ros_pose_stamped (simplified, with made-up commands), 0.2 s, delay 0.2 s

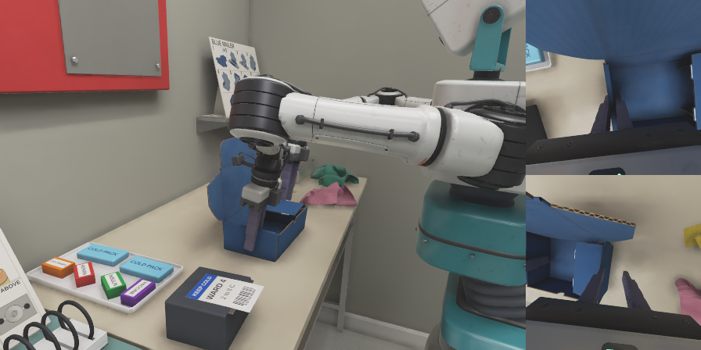R 536 -120 81, 6 20 -98, 11 -97 -20, 43. L 500 124 33, 17 4 -99, 12 -99 -2, 12. Base. Camera 74 784 429, 50 -83 -27, -85 -52 3
right_pose: {position: {x: 0.5362, y: -0.1199, z: 0.0806}, orientation: {x: -0.993, y: -0.050, z: -0.035, w: 0.101}}
right_gripper: {position: 0.0431}
left_pose: {position: {x: 0.4996, y: 0.1241, z: 0.0327}, orientation: {x: -0.994, y: -0.061, z: -0.085, w: 0.013}}
left_gripper: {position: 0.0116}
base: {forward: 0.0000, left: 0.0000, turn_left: 0.000}

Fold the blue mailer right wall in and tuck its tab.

right_pose: {position: {x: 0.5375, y: -0.1179, z: 0.0800}, orientation: {x: -0.995, y: -0.049, z: -0.052, w: 0.069}}
right_gripper: {position: 0.0291}
left_pose: {position: {x: 0.5008, y: 0.1238, z: 0.0317}, orientation: {x: -0.994, y: -0.061, z: -0.085, w: 0.013}}
left_gripper: {position: 0.0087}
base: {forward: 0.0000, left: 0.0001, turn_left: 0.001}
